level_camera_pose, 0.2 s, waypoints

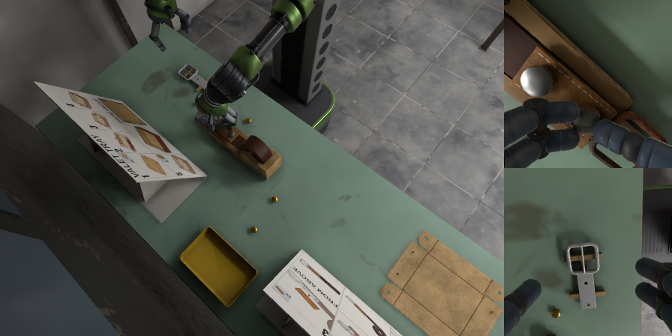R -292 753 764, 2 100 1, 67 -2 74, 80, tips 0 -49 146, 12 48 147, -12 48 147. L -154 867 508, 3 100 0, -100 3 9, 9, tips 0 12 127, 12 -15 132, -12 -13 131. Base. Camera 903, -6 92 38, 100 6 0
R427688441502600501567498574080t500500500i500500500m500500500 L461717377503600500400503509009t500500500i500500500m500500500 B500500500

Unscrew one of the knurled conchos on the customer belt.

L461717377501600501417501444000t500498499i500503498m500503498
